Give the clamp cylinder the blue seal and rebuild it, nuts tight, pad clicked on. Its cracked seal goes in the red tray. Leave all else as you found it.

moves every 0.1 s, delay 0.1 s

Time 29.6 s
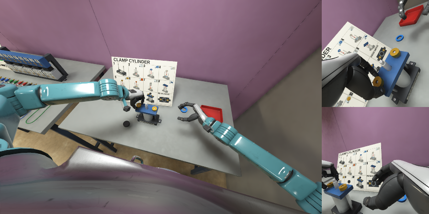C554 R525620326416550522514481597046t515516624i521577625m504577625e607592236 L467623340499600500434499425017t514475624i516431625m506455563e387558294 E514554

L499500500499537500500i499499500m500502507
L500500501500537500500m500500506
L500500500500537500500m500499505
L500500500500541500500m500500502
L501500500500547499500m500500502e525506521
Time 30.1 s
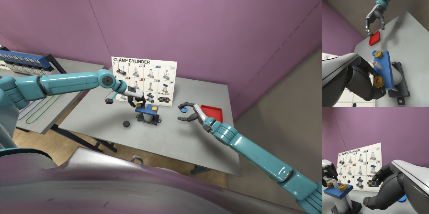C554 R525620326416550522514481597046t515516624i521577625m504577625e607592236 L467623341499600500401499483018t515477624i515430625m506457572e389555298 E514554

L501500500499552499500
L501500500500555500500
L501499499500557500500m500499501
L500500499500557501500e549500525
L500500500500557501500e549493523
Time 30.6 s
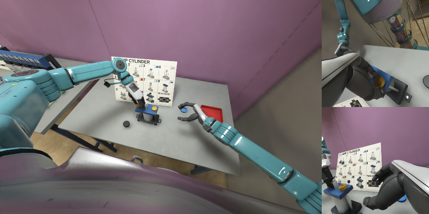C554 R525620326416550522514481597046t515516624i521577625m504577625e607592236 L467623341501600500428501570018t515477624i515429625m506457574e406558310 E514554

L500500500501557502500
L500500500501557502500
L499500500501557501500e534493510
L499500500501557501500
L499500501501556502500e521484507
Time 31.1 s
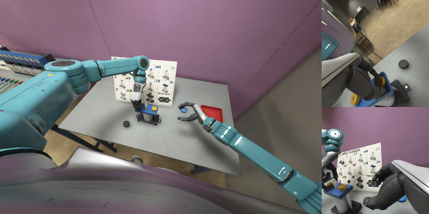C554 R525620326416550522514481597046t515516624i521577625m504577625e607592236 L467623340501600500523500597019t515477624i515429625m507456574e428555318 E514554

L500501500500542502500
L500500500500520501500
hold
hold
L500500500500500500500
